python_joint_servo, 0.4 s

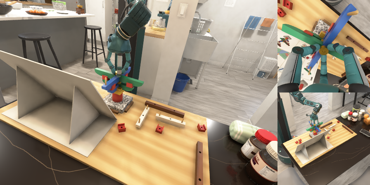R joints 0 37 50 -37 -103 -69, 545 -63 186, 0 1 -100, 41 91 1, 25, tips 0 -21 152, 18 10 151, -18 10 151. Torso joints 831. Base. Camera 1105 -48 444, -83 13 -54, 8 99 12
arm.servo_j([0.001, 0.653, 0.869, -0.638, -1.802, -1.210])
arm.gripper.move(0.025)
arm.move_thumb(0.000, -0.021, 0.152)
arm.move_index(0.018, 0.010, 0.151)
arm.move_middle(-0.018, 0.010, 0.151)
torso.move(0.831)
base.move(0.000, 0.000, 0.000)

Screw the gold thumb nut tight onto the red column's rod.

arm.servo_j([0.003, 0.403, 1.309, -0.602, -1.364, -2.075])
arm.gripper.move(0.023)
arm.move_thumb(0.000, -0.021, 0.151)
arm.move_index(0.017, 0.009, 0.151)
